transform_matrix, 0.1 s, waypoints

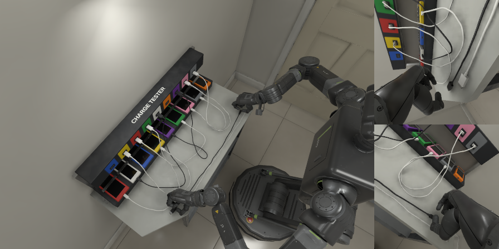R 419 -182 31, 0 0 -100, 100 -2 0, 5, tips 18 33 107, 18 61 108, 7 44 74, -10 41 66, -22 39 60. L 499 421 45, 19 68 -71, -96 27 0, 11, tips 17 -29 107, 17 -65 108, 7 -43 74, -10 -40 66, -21 -39 59. Base. Camera 376 510 1049, 22 -42 -88, -89 -46 -1
right matrix: 0.017 1.000 0.002 0.419 1.000 -0.017 -0.001 -0.182 -0.001 0.002 -1.000 0.031; gripper: 0.005; thumb: 0.018 0.033 0.107; index: 0.018 0.061 0.108; middle: 0.007 0.044 0.074; ring: -0.010 0.041 0.066; little: -0.022 0.039 0.060
left matrix: -0.189 -0.964 0.189 0.499 -0.680 0.267 0.683 0.421 -0.708 0.001 -0.706 0.045; gripper: 0.011; thumb: 0.017 -0.029 0.107; index: 0.017 -0.065 0.108; middle: 0.007 -0.043 0.074; ring: -0.010 -0.040 0.066; little: -0.021 -0.039 0.059
base: 0.000 0.000 0.000

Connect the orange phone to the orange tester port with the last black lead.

right matrix: 0.009 1.000 -0.002 0.420 1.000 -0.009 -0.001 -0.175 -0.001 -0.002 -1.000 0.007; thumb: 0.017 0.032 0.106; index: 0.017 0.061 0.108; middle: 0.006 0.044 0.074; ring: -0.010 0.041 0.067; little: -0.021 0.039 0.060
left matrix: -0.190 -0.964 0.188 0.498 -0.680 0.268 0.683 0.423 -0.708 0.002 -0.706 0.011; index: 0.017 -0.066 0.107; little: -0.022 -0.039 0.059
